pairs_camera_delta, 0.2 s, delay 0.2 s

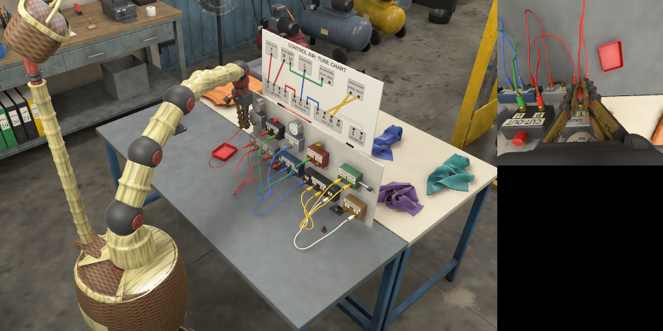R -15 -190 2143, 8 76 65, -63 -47 62, 11. Base. Camera 1394, -2 -79 -61

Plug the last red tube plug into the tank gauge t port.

position x=+8 y=-4 z=+5 rotation rx=-1.1 ry=-0.9 rz=+1.2 grip=-11
